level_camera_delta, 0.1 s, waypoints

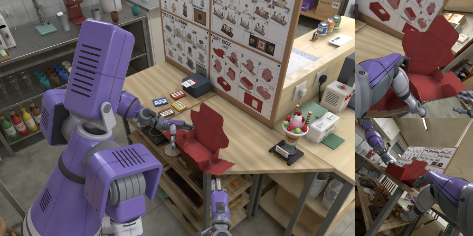R 95 966 634, 6 64 77, 5 -77 64, 86, tips 15 -4 125, 23 97 126, 6 98 125, -10 40 66. L -9 912 890, 51 44 -74, -81 -5 -59, 96, tips 12 24 115, 21 -121 114, 4 -120 115, -13 -118 115. Base. Camera 1800, -4 66 75, 100 6 0

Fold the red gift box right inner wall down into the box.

R498469513496500500495t500503500i500497500m500498500r500500501 L500500500500500499500t500500501i500501501m500500500r500500500 B500500500
